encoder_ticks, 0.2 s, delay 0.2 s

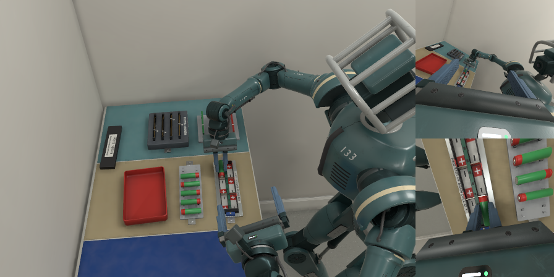R joints 56 57 -61 109 -94 82 -44, 427 -211 889, 0 32 -95, 100 0 0, 17. L joints 48 50 1 101 -44 85 -15, 397 235 1263, 3 -100 -7, -95 -5 32, 110. Torso joints 381. Base. Camera 479 796 1996, -1 -72 -69, -100 6 -5
2689,2700,1355,3289,981,2981,1547,17,2596,2613,2062,3194,1543,3015,1880,110,381,0,0,2048

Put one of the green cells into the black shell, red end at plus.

2661,2722,1373,3278,1021,2938,1507,12,2595,2613,2062,3194,1543,3015,1880,110,381,0,0,2048
